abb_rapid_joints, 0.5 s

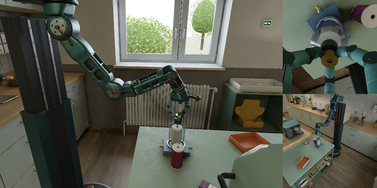R joints -20 31 84 17 -79 155, 555 211 217, -1 0 -100, -68 -74 1, 29, tips 0 -24 152, 20 11 152, -19 11 152. Torso joints 812. Base. Camera 680 -601 640, -35 87 -35, 93 38 0
MoveAbsJ [-20.3,30.8,83.7,17.4,-78.7,155.1], vmax, fine, tool0;
g_MoveTo 29.2;
Set_thumb [0.0,-23.7,151.6];
Set_index [19.6,11.3,151.7];
Set_middle [-19.4,11.2,151.7];
Set_torso [811.9];
Set_base [0.0,0.0,0.0];

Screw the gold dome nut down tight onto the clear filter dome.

MoveAbsJ [-16.2,44.4,57.7,40.9,-104.5,92.2], vmax, fine, tool0;
g_MoveTo 34.6;
Set_thumb [0.0,-25.8,152.3];
Set_index [22.6,13.2,152.6];
Set_middle [-22.4,13.2,152.7];
Set_base [-0.1,0.0,0.0];
